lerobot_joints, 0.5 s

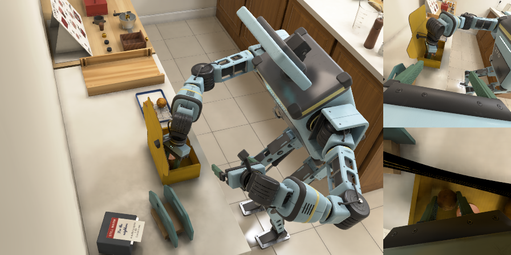R joints 116 -2 -81 59 73 -82 34, 635 60 44, 23 11 -97, 44 -90 0, 43. L joints 125 67 -70 88 144 -84 -60, 507 293 286, 1 -87 -50, -100 0 -1, 110. Torso joints 339. Base. Camera 962 981 1283, -28 -63 -72, -94 34 6
{"right_j1.pos": 116.4, "right_j2.pos": -1.7, "right_j3.pos": -81.2, "right_j4.pos": 58.5, "right_j5.pos": 72.8, "right_j6.pos": -82.4, "right_j7.pos": 33.5, "right_grip.pos": 39, "left_j1.pos": 124.6, "left_j2.pos": 66.9, "left_j3.pos": -69.5, "left_j4.pos": 87.8, "left_j5.pos": 144.4, "left_j6.pos": -84.5, "left_j7.pos": -60.0, "left_grip.pos": 100, "t1.pos": 338.6, "forward.pos": 0.0, "left.pos": 0.0, "turn_left.pos": 0.0}

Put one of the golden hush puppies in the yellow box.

{"right_j1.pos": 114.7, "right_j2.pos": -1.7, "right_j3.pos": -81.8, "right_j4.pos": 58.4, "right_j5.pos": 71.6, "right_j6.pos": -81.0, "right_j7.pos": 33.5, "right_grip.pos": 53, "left_j1.pos": 124.6, "left_j2.pos": 66.9, "left_j3.pos": -69.5, "left_j4.pos": 87.7, "left_j5.pos": 144.4, "left_j6.pos": -84.5, "left_j7.pos": -60.0, "left_grip.pos": 100, "t1.pos": 338.7, "forward.pos": 0.1, "left.pos": 0.1, "turn_left.pos": 0.0}
